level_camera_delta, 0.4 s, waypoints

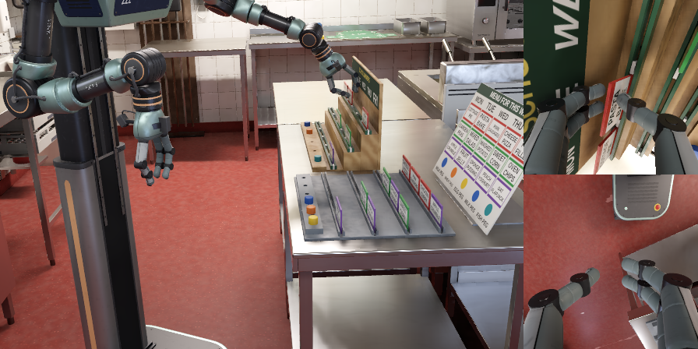R -247 425 1172, 0 100 0, 39 0 92, 26, tips 0 -22 146, 12 21 147, -12 21 147. L 288 426 1946, 57 82 6, -81 57 -13, 13, tips 0 16 145, 12 -14 147, -12 -15 146. Base. Camera 594, -1 35 94, 100 4 0

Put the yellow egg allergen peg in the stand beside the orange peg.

R500500500500500500499t500499501i500500500m500500500 L496482500500508500501t500499500i500500500m500500500 B500500500
